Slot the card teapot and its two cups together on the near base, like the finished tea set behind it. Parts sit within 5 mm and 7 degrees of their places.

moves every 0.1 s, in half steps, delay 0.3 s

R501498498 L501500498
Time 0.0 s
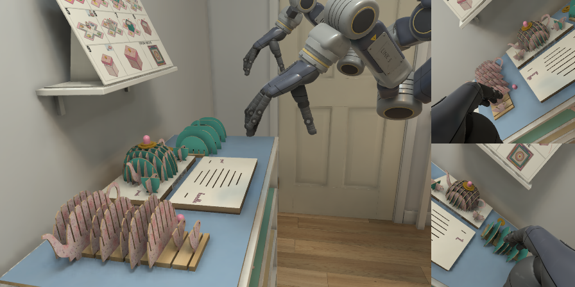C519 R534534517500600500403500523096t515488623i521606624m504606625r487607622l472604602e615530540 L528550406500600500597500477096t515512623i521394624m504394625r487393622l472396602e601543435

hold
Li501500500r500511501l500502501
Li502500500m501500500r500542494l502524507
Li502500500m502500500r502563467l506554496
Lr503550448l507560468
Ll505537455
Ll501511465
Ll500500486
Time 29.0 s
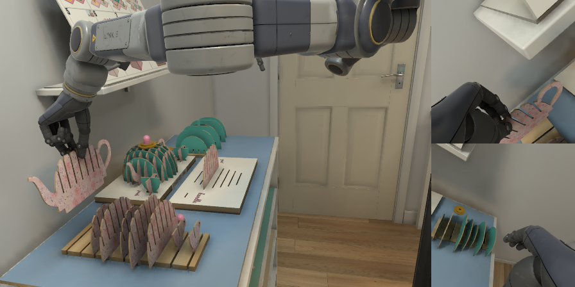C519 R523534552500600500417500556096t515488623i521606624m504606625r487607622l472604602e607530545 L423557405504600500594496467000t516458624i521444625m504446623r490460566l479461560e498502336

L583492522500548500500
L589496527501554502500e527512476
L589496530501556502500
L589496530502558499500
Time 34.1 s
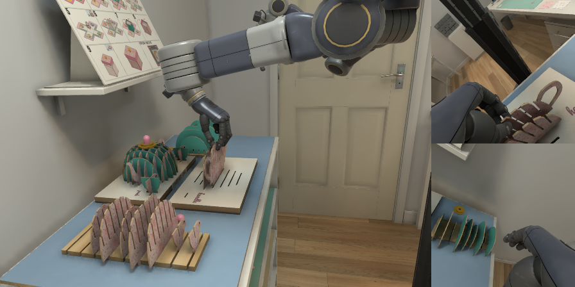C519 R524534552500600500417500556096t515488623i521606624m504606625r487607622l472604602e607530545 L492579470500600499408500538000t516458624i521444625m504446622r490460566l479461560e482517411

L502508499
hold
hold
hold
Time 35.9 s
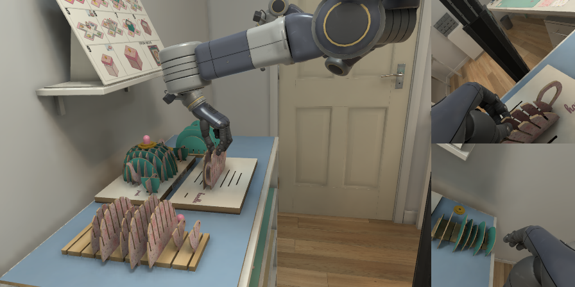C519 R524534552500600500417500556096t515488623i521606624m504606625r487607622l472604602e607530545 L492583470500600499408500538002t515460624i521442625m504444622r490460566l479461560e482518411

Li500502500m500502501
Lm500501501
hold
Li500500501m500499502
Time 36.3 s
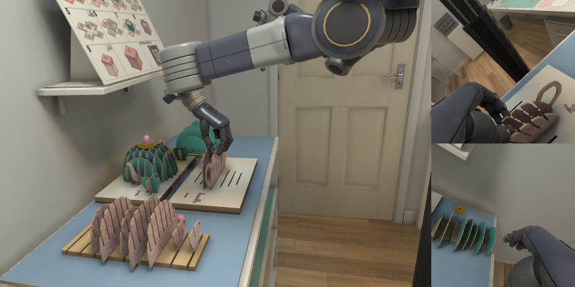C519 R524534552500600500417500556096t515488623i521606624m504606625r487607622l472604602e607530545 L492583470500600499408500538006t514462624i521440625m504442623r490460566l479461560e482518411

Lm500499501
hold
hold
L501476494500498500500t501506500i503499500m502498500
L501456489500492500500
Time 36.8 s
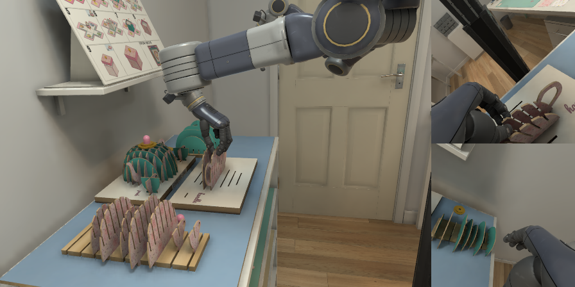C519 R524534552500600500417500556096t515488623i521606624m504606625r487607622l472604602e607530545 L492583470500600499408500538004t514461625i521441626m504442625r490460566l479461560e482518411

L499452473500472500500m502498500
L497458457500454500500e480490422
L494474449500446500500e485496405
L493490448500442500500e493504399
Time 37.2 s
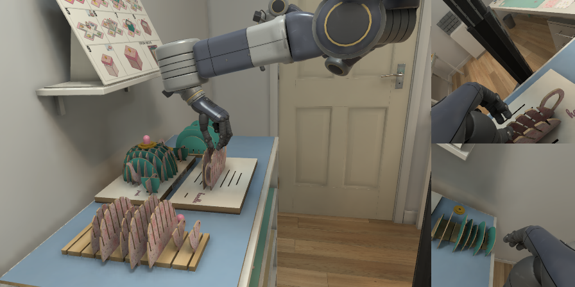C519 R524534552500600500417500556096t515488623i521606624m504606625r487607622l472604602e607530545 L492577468500600499406500533010t515466625i524440626m505440625r490460566l479461560e481517409

L489500450502442499500
L487502450500442500500
L483502452500442500500e517512404
L482502451500442500500e522506407
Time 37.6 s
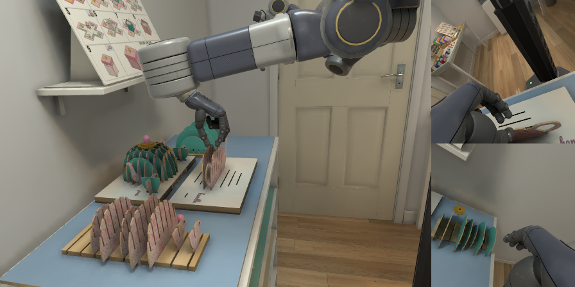C519 R524534552500600500417500556096t515488623i521606624m504606625r487607622l472604602e607530545 L490573458500600499400500492012t515467625i524440626m506439625r490460566l479461560e478516389

L481504452500442500500e527504414
L477504454500442500500
L475502454498442501500
L472502454498442501500
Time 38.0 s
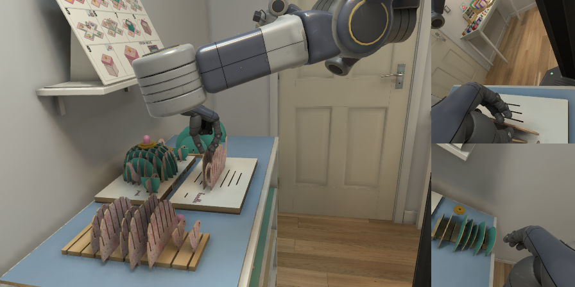C519 R523534552500600500417500556096t515488623i521606624m504606625r487607622l472604602e607530545 L486573447500600499414500449012t515467625i524440626m506439625r490460566l479461560e482518367

L469502456500442500500e542500433
L467502457500442500500e542494437
L464502457498442501500e541494445
L461504456498442501500e539494455
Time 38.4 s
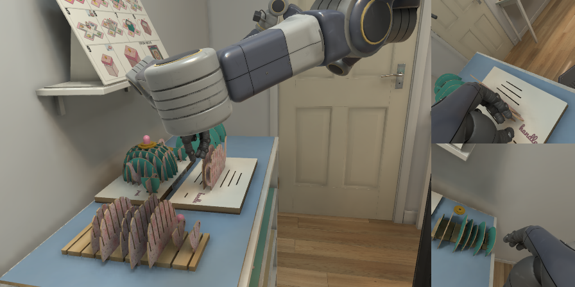C519 R523534552500600500417500556096t515488623i521606624m504606625r487607622l472604602e607530545 L480574438501600498444499417012t515467625i524440626m506439625r490460566l479461560e490520350

L460504458500442500500e538492458
L457502457500442500500e533486464
L454502460498442501500
L452502461497442500500
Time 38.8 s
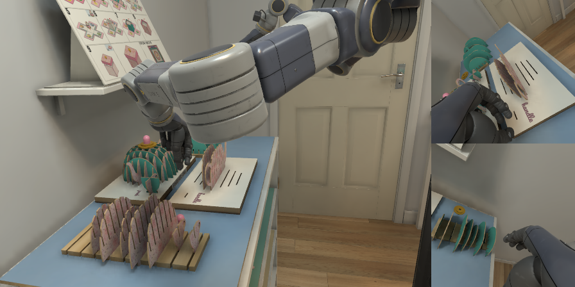C519 R523534552500600500417500556096t515488623i521606624m504606625r487607622l472604602e607530545 L472575428501600498486499401012t515467625i524440626m506439625r490460566l479461560e499519337

L448502462499442498500
L445502461500442500500
L445502461498442501500e504476492
L442502461497442500500e494474499
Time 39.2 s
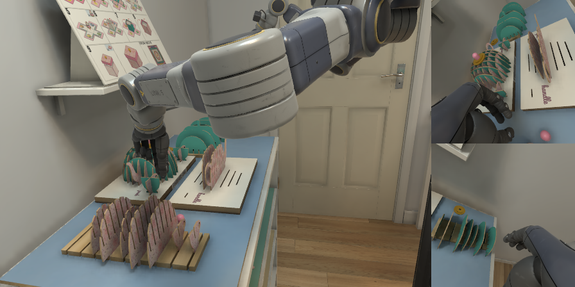C519 R523534552500600500417500556096t515488623i521606624m504606625r487607622l472604602e607530545 L461576419503600498530498405012t515467625i524440626m506439625r490460566l479461560e506516330

L439502464499442498500e488484507
L436502466500442500500e483492513
L436504466500442500500e483498513
L440508468500446500500e477504520
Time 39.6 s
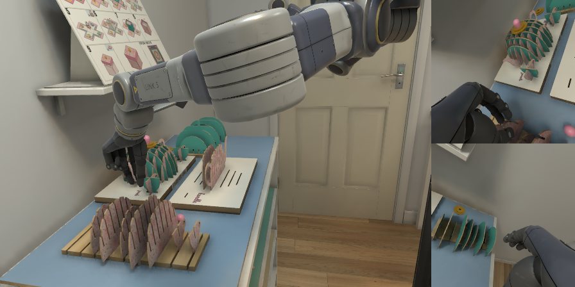C519 R523534552500600500417500556096t515488623i521606624m504606625r487607622l472604602e607530545 L448577411504600499568496427012t515467625i524440626m506439625r490460566l479461560e507511328

L455516477500460500500
L472522486498474501500
L490516493498488501500
hold
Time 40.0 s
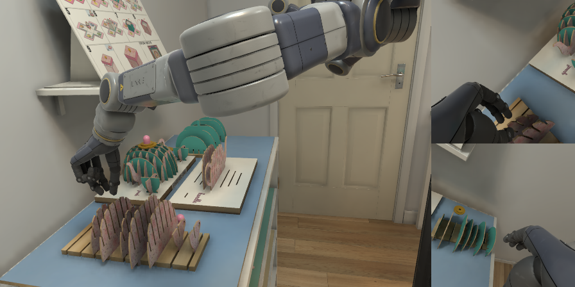C519 R523534552500600500417500556096t515488623i521606624m504606625r487607622l472604602e607530545 L434578404505600501591496460012t515467625i524440626m506439625r490460566l479461560e504511331

L503500500500500500500
L503498500
hold
L503500500
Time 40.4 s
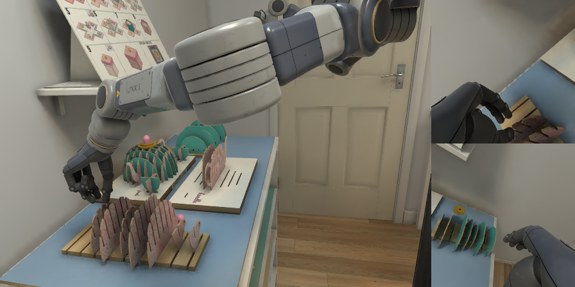C519 R523534552500600500417500556096t515488623i521606624m504606625r487607622l472604602e607530545 L431581403504600500594496467012t515467625i524440626m506439625r490460566l479461560e502513333

L503510500
L504522502497500500500
L504524502
L503522500
L503520500
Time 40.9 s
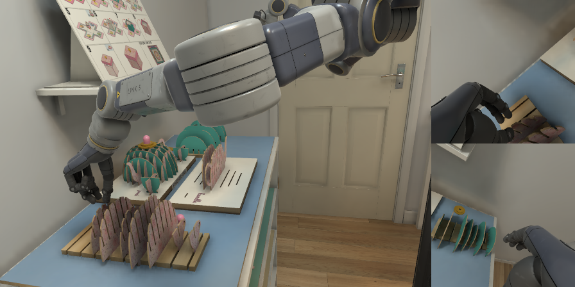C519 R523534552500600500417500556096t515488623i521606624m504606625r487607622l472604602e607530545 L431582403505600500594496467012t515467625i524440626m506439625r490460566l479461560e502514333

L504516499
L503510498
hold
hold
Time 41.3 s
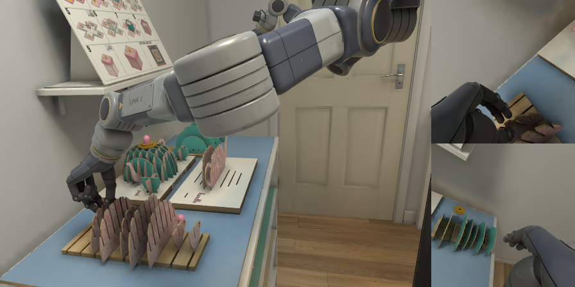C519 R523534552500600500417500556096t515488623i521606624m504606625r487607622l472604602e607530545 L431588403505600499594495467012t515467625i524440626m506439625r490460566l479461560e502517334

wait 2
L503498500
hold
L503498500
hold
L503498500
hold
Lt501493499i498503500m499504500
Lt501492499i498506498m499506497
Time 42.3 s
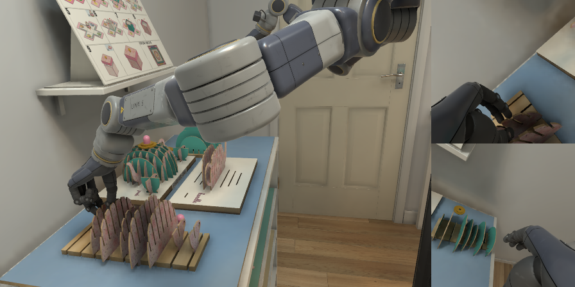C519 R523534552500600500417500556096t515488623i521606624m504606625r487607622l472604602e607530545 L432589403505600499594495467012t515467625i524440626m506439625r490460566l479461560e502518334

Lt501491498i498506498m499506497
Lt501493499i498506498m499506497
Lt501490498i498506498m499505498
Lt501491497m500505497
Li499506498m500506497
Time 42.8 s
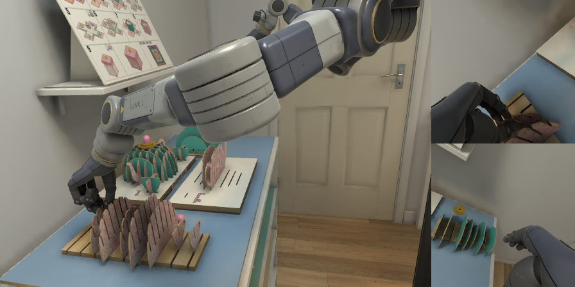C519 R523534552500600500417500556096t515488623i521606624m504606625r487607622l472604602e607530545 L432589403505600499594495467000t516460624i522444624m505445623r490460566l479461560e502518334

Li500506498
Lm500506497
Li500506497
hold
hold
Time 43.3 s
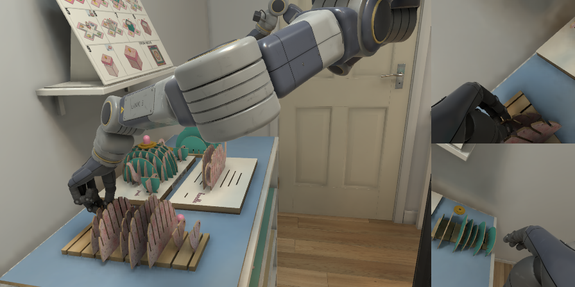C519 R523534552500600500417500556096t515488623i521606624m504606625r487607622l472604602e607530545 L432589403505600499594495467000t516460624i520446624m504447622r490460566l479461560e502518334

L501480502e492486503
L500458500e495468496
L502434499
L503416500
L503408500
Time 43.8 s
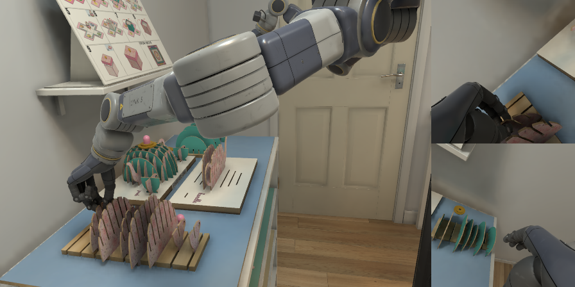C519 R523534552500600500417500556096t515488623i521606624m504606625r487607622l472604602e607530545 L431587403505600499594495467000t516460624i520446624m504448622r490460566l479461560e501516334

Re497500500 L503410500e499450498
L503426500e497456500
Re497498500 L502446499e498470501
L502472499
